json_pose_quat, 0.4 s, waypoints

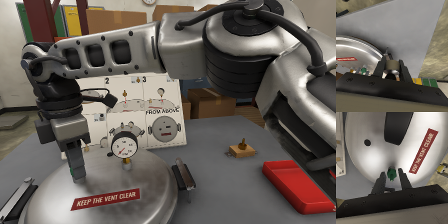R 454 84 105, 1 0 -100, -90 -44 -1, 34. L 360 265 120, 44 -24 -87, 48 88 0, 33. Base. Head -15 21. Camera 130 -25 332, 90 -25 -35, -27 -96 0
{"right": {"position": [0.454, 0.084, 0.105], "rotation": [0.003, -0.848, 0.531, -0.002], "gripper": 0.034}, "left": {"position": [0.360, 0.265, 0.120], "rotation": [0.250, 0.238, 0.936, -0.065], "gripper": 0.033}, "base": [0.000, 0.000, 0.000], "head": [-0.269, 0.359]}

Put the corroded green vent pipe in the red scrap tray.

{"right": {"position": [0.454, 0.084, 0.104], "rotation": [0.003, -0.849, 0.529, -0.002], "gripper": 0.000}, "left": {"position": [0.360, 0.265, 0.121], "gripper": 0.000}}
